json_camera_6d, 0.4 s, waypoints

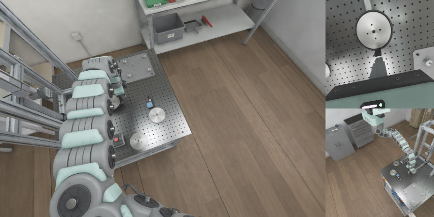R -245 -78 825, 0 37 93, -34 -87 35, 0. Base. Camera 1666, 0 -37 -93
{"arm": {"position": [-0.245, -0.078, 0.825], "rotation": [-0.939, 0.319, -0.131, -0.345, -0.872, 0.347], "gripper": 0.000}, "base": [0.000, 0.000, 0.000]}

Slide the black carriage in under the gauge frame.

{"arm": {"position": [-0.259, -0.073, 0.823], "rotation": [-0.938, 0.304, -0.166, -0.345, -0.871, 0.351], "gripper": 0.000}, "base": [0.000, 0.000, 0.000]}
